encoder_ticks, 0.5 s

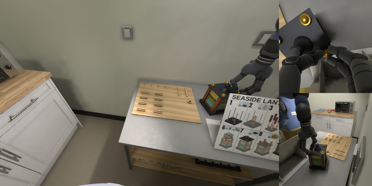R joints 131 44 -133 102 -72 24 -122, 767 -380 191, 0 0 -100, -13 -99 0, 8, tips 0 -16 175, 15 14 177, -15 14 177. Torso joints 590. Base. Camera 135 20 612, 70 24 -68, 32 -95 -1
3533,2550,531,3206,1229,2326,660,8,0,-16,175,15,14,177,-15,14,177,590,0,0,2048

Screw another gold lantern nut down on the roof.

3494,2574,595,3198,1183,2302,1301,5,0,-14,175,15,14,177,-15,14,177,590,0,0,2048
